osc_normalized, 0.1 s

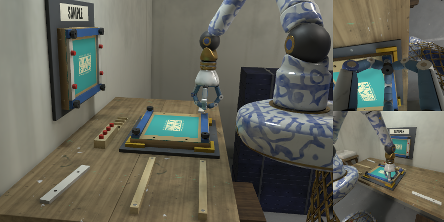R 315 -282 68, 0 1 -100, -80 60 0, 21, tips 0 -20 133, 15 8 132, -15 8 133. Base. Camera 327 920 384, 11 -96 -27, -99 -12 3

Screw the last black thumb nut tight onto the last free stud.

[0.001, 0.000, -0.017, -0.002, -0.021, 0.000, 0.93, 0.000, 0.000, 0.000, 0.000, 0.000, 0.000, 0.000, 0.000, 0.000, 0.000, 0.000, 0.000]
